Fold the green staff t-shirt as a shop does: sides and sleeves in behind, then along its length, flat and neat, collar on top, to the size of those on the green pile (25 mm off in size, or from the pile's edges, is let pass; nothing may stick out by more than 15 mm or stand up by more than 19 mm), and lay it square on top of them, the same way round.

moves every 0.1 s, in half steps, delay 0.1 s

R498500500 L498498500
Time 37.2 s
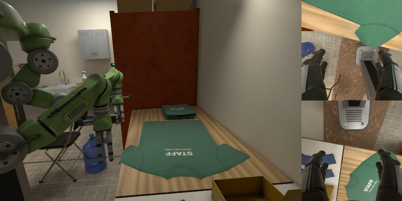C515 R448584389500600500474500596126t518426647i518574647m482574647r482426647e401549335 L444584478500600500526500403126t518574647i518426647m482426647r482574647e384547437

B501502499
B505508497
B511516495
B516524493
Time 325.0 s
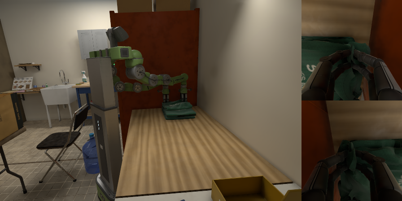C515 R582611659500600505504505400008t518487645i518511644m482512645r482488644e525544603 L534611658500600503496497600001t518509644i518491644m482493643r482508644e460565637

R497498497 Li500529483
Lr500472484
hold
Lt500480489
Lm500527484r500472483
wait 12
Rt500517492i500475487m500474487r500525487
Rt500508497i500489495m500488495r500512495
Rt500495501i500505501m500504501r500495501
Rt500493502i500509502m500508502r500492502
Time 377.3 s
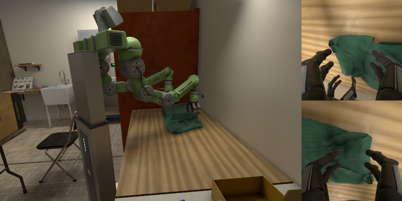C515 R577606546499600501526501403062t519462647i518541647m482541647r482460647e516565503 L531588557501597474496526596100t518558647i518442647m482443647r482558647e457547557

R492506498498496498500i500495500m500495500 L492498507
R496502499498498498500t500504499i500494499m500494499r500506499
Rt500501500i500498500m500498500r500502500
hold
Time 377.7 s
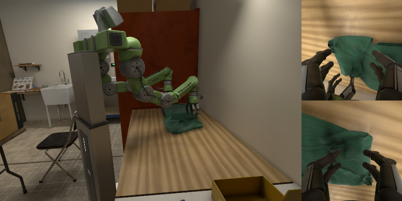C515 R576608546500600500528500404055t519465646i518536646m482536647r482465646e515566503 L531588558501597474496526597100t518558647i518442647m482443647r482558647e457547558

hold
Rt500499500
hold
Rm500499500
R498502502
R498510502t500502500i500497500m500496500r500503500
R498520502t500506500i500491499m500491499r500509499
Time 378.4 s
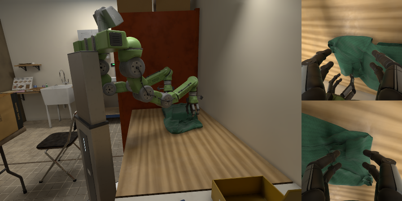C515 R576609546500600500528500404056t519464646i518536647m482535647r482465647e515566503 L531587558501597474496526597100t518558647i518442647m482443647r482558647e457547558

R498526502t500501500i500499500m500499500r500501500
R500528502t500505499i500493499m500493499r500507499
R500530502t500501500i500501500m500501500r500499500
R500530502t500501500
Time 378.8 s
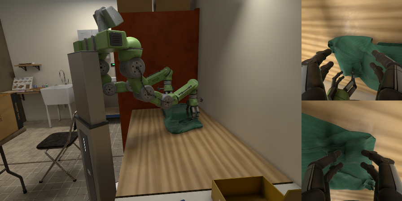C515 R577615547500600500528500404045t519469646i518530646m482529646r482470646e515568503 L531588558501597474496526597100t518558647i518442647m482443647r482558647e457547558

R500530502t500500501i500499500m500499500r500501500
R500530502t500501500i500500501m500501500r500500501
R498530502i500499500m500498500r500501500
R497526503t500505499i500493499m500492499r500507499
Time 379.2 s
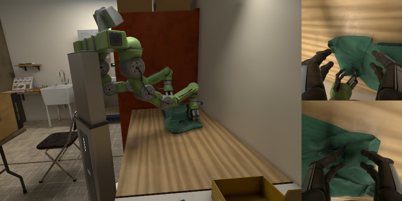C515 R577622547500600500528500404045t519469646i518530647m482530646r482470647e514570503 L531588558501597474496526597100t518558647i518442647m482443647r482558647e457547558

R500520502t500509498i500488497m500487497r500513497
R498514502t500510498i500486497m500486497r500514497
R498508500i500492498m500492498r500508498
Rt500503500i500497500m500497500r500502500
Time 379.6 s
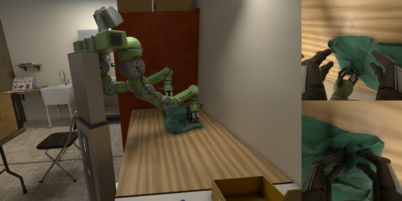C515 R577625548500600500528500404023t519479644i518518644m482517644r482483644e514571503 L531588558501597474496526597100t518558647i518442647m482443647r482558647e457547558

Ri500500501m500501501r500499501
Rt500499502i500502502m500502502r500498502
Rt500499501
Ri500502501m500502501r500498501
Rt500498501i500502501m500503501r500497501
Rt500496501i500505501m500506501r500495501
Rt500495501i500506501m500507501r500493501
Ri500506501m500506501
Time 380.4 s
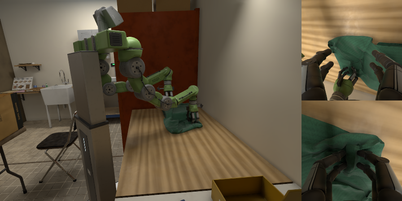C515 R577626548500600500528500404030t519476647i518522646m482522646r482478646e514571503 L531588558501597474496526597100t518558647i518442647m482443647r482558647e457547558

Ri500505500m500504500
Ri500502500
hold
Rt500501500i500498500m500499500r500502500
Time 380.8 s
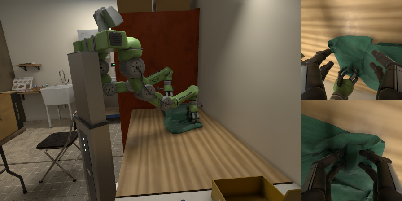C515 R577626548500600500528500404036t519474647i518526646m482526646r482474647e514571503 L531588558501597474496526597100t518558647i518442647m482443647r482558647e457547558

Rt500504499i500495499m500495499r500505499
Rt500508498i500490498m500490498r500511498
Rm500490498
Rt500507498i500492498m500491498r500509498
Rt500505499i500494499m500494499
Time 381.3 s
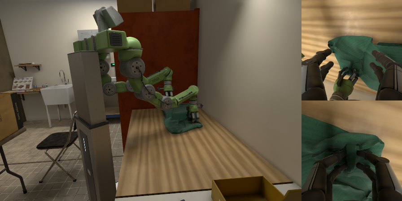C515 R578626548500600500528500404020t519482645i518518645m482517645r482484645e514571503 L531588558501597474496526597100t518558647i518442647m482443647r482558647e457547558

Rr500504499
Rr500502500
R498498498t500503500i500497500m500497500r500503500
Rt500504500i500495499m500495499r500504499
Ri500496499m500496499
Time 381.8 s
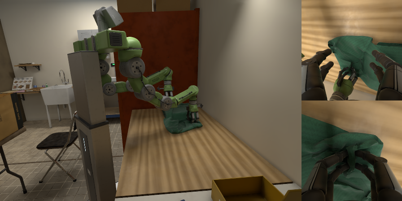C515 R578626547500600500528500404012t519486645i518514644m482513644r482488644e514571503 L531588558501597474496526597100t518558647i518442647m482443647r482558647e457547558

Rt500504500i500495499m500495499r500505499
Rt500504499i500495499m500495499r500505499
Rt500504499i500494499m500494499r500506499
Rt500506498i500491497m500492497r500508497
Rt500507497i500490496m500490496r500510496
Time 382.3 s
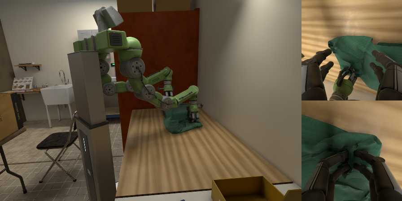C515 R578626547500600500528500404002t519491644i518509644m482508644r482491644e514571503 L531588558501597474496526597100t518558647i518442647m482443647r482558647e457547558

Rt500509497i500487495m500487495r500513495
Rt500511496i500485493m500484493r500516493
Rt500516492i500478488m500478488r500523488
Rt500518490i500475486m500474485r500526485
Rt500520489i500472484m500472484r500528483
R497498497m500472483
Rr500529483
R498498500i500472483m500472483
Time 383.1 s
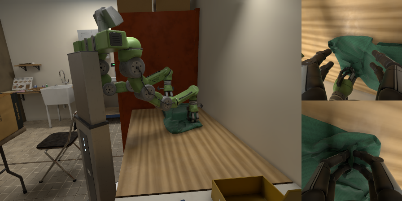C515 R578626547500600500528500404000t519492645i518508644m482507644r482492644e514571503 L531588558501597474496526597100t518558647i518442647m482443647r482558647e457547558

hold
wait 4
R497494497
R499490496502500500500
R499484494
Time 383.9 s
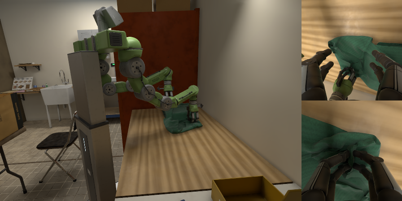C515 R578625547500600500528500404000t519492645i518508644m482507644r482492644e514571502 L531588558501597474496526597100t518558647i518442647m482443647r482558647e457547558

R499478494504500501500
R500476492504500501500
R500476490504500501500
R502476490504500501500t500520489
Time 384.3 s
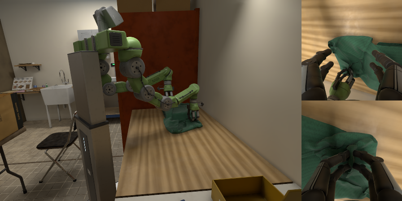C515 R578621545500600503528503404000t519492645i518508644m482507644r482492644e514571501 L531588558501597474496526597100t518558647i518442647m482443647r482558647e457547558

R502476492
R499480494502500502500
R499488496
R498494498
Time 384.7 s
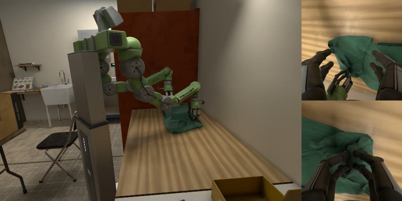C515 R579617544498600505528505404000t519492645i518508644m482507644r482492644e515570500 L531588558501597474496526597100t518558647i518442647m482443647r482558647e457547558

hold
hold
R497494497
R499492494502500500500
R501488488504502501500
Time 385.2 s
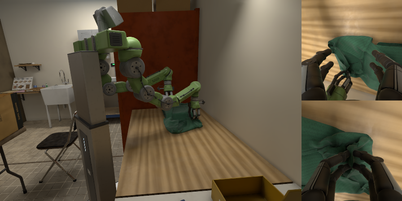C515 R579616544499600505528505404000t519492645i518508644m482507644r482492644e515569500 L531588558501597474496526597100t518558647i518442647m482443647r482558647e457547558

R502484482504502501500
R505480477504502501500
R508478471506504501500
R510480465506504501500
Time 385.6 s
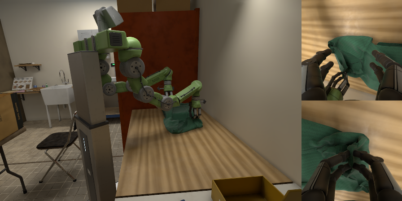C515 R580613540498600508526508404000t519492645i518508644m482507644r482492644e516569497 L531588558501597474496526597100t518558647i518442647m482443647r482558647e457547558

R508484461508504502500
R511488459506504501500
R509496457505506503500
R510502455r500529482
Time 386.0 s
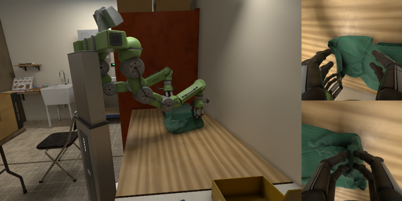C515 R583611532497599513523513404000t519492645i518508644m482507644r482492644e516570492 L531588558501597474496526597100t518558647i518442647m482443647r482558647e457547558

R510508453502504500500
R510512453502504500500
R508516453502504500500
R508518455502504500500
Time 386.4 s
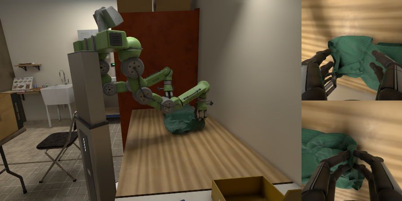C515 R585613522497599516520516403000t519492645i518508644m482507644r482492644e516571487 L531588558501597474496526597100t518558647i518442647m482443647r482558647e457547558

R507520457502504500500
R508524461500504498500
R508528465498504498500
R504532470496502499500
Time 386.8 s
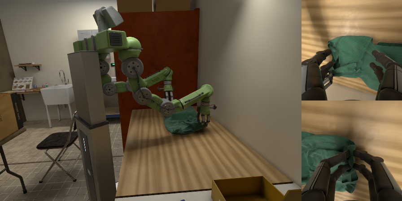C515 R587618513497599517517517403000t519492645i518508644m482507644r482492644e516574483 L531588558501597474496526597100t518558647i518442647m482443647r482558647e457547558

R504532474496502499500
R503528478
R501522484
R500514490498500498500
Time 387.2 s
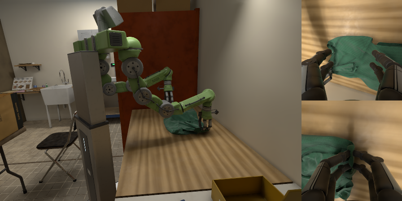C515 R588625508497599515516515402000t519492645i518508644m482507644r482492644e515575482 L531588558501597474496526597100t518558647i518442647m482443647r482558647e457547558

R499508494
hold
R496500499
hold
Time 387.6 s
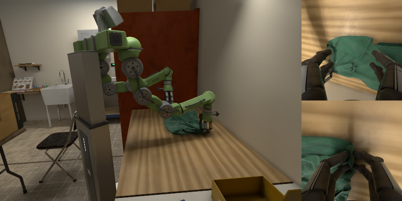C515 R589627507498599514516514402000t519492645i518508644m482507644r482492644e515576481 L531588558501597474496526597100t518558647i518442647m482443647r482558647e457547558

R498498500
hold
R498500498498502500500
R497502497
R497504497496500499500
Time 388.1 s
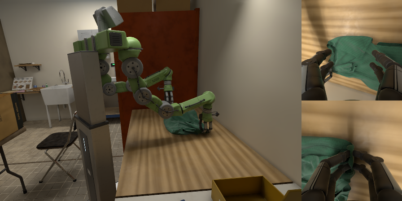C515 R589627506498599513515513402000t519492645i518508644m482507644r482492644e515576481 L531588558501597474496526597100t518558647i518442647m482443647r482558647e457547558

R497506495494500499500
R497506495494500499500
R497504495494500499500r500529483
R497502493t500514493i500479489m500479489r500522489
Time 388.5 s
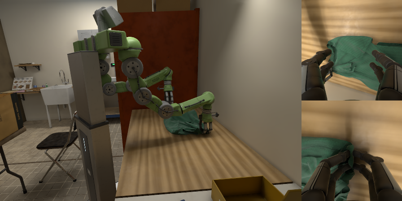C515 R589629505499600509516510402000t519492645i518508644m482507644r482492644e514576482 L531588558501597474496526597100t518558647i518442647m482443647r482558647e457547558

R497500493496500499500t500502499i500494498m500495498r500506498
R499498494496500499500t500491502i500508502m500509502r500492502
R499498494496500499500t500493502i500507502m500508502
Rt500487502i500514502m500514502r500486502
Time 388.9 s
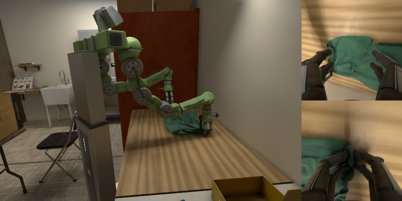C515 R589629504499600507516507402010t519486646i518513645m482513645r482488646e514576482 L531588558501597474496526597100t518558647i518442647m482443647r482558647e457547558

R497498497498500500500t500493501i500506501m500506501r500494501
R497496497t500489500i500508500m500508500r500492500
R497496497498500500500t500494500i500502500m500502500r500498500
Rt500492499i500507500m500507500r500493500
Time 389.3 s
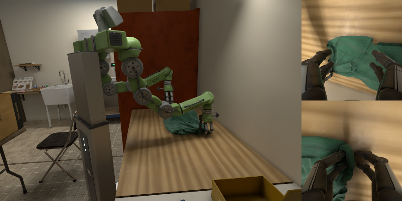C515 R589629503499600506516506401030t519475647i518521646m482521646r482479646e514576482 L531588558501597474496526597100t518558647i518442647m482443647r482558647e457547558

R498494500498500500500t500499499i500504500m500504500r500496500
R498484502496500499500t500498500i500506500m500506500r500494500
R497474503496500499500i500504500m500504500r500495500
R497466505496500499500t500498500
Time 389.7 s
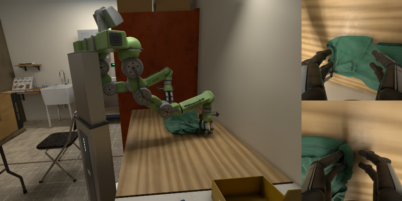C515 R589625504500600504516504401039t519472647i518527646m482527646r482473647e515575483 L531588558501597474496526597100t518558647i518442647m482443647r482558647e457547558

R496462507496500499500t500498500i500503500m500503500r500497500
R496462509494500499500r500498500
R497466512
R496472518
